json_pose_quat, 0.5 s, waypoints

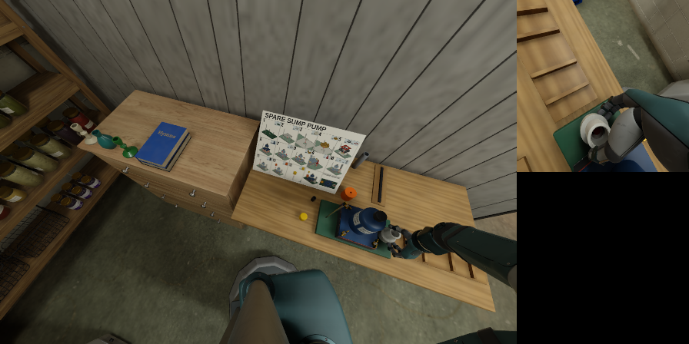R 476 268 929, 8 60 -80, -10 -79 -60, 57, tips 7 11 124, 26 81 126, 8 85 125. Base. Head 83 62. Camera -53 237 1635, 6 47 -88, 99 -12 0
{"arm": {"position": [0.476, 0.268, 0.929], "rotation": [0.318, -0.946, 0.062, -0.024], "gripper": 0.057, "thumb": [0.007, 0.011, 0.124], "index": [0.026, 0.081, 0.126], "middle": [0.008, 0.085, 0.125]}, "base": [0.000, 0.000, 0.000], "head": [1.451, 1.081]}

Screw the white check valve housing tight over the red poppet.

{"arm": {"position": [0.476, 0.268, 0.928], "rotation": [0.318, -0.945, 0.070, -0.023], "gripper": 0.078, "thumb": [0.012, 0.000, 0.124], "index": [0.025, 0.092, 0.125], "middle": [0.008, 0.093, 0.125]}}
